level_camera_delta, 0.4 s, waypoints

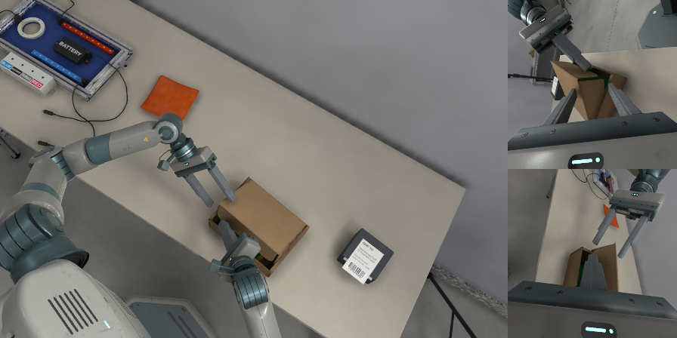R 11 1257 371, -26 57 78, 54 -58 61, 0. L -3 1252 449, 56 61 -56, -72 69 4, 78. Base. Camera 2209, 7 91 40, 100 -8 0

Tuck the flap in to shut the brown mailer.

R500506500500500500500 L498503500506503501499 B500500500
